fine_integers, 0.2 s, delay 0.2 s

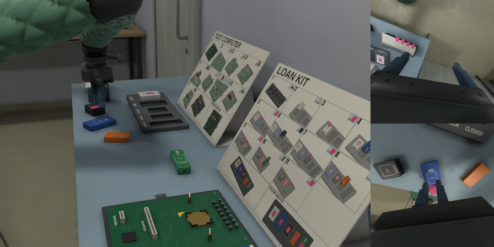R 558 -49 78, 0 0 -100, 34 -94 0, 19. L 532 519 358, 0 0 -100, 0 100 0, 110. Camera 323 -1234 466, 38 85 -36, 91 -41 0
55779,-4913,7830,-30925,-5432,7,1940,53191,51886,35785,7,-31394,24,11000

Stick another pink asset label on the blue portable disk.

56584,-4566,5309,-30959,-5313,12,1604,53200,51877,35781,7,-31405,5,11000
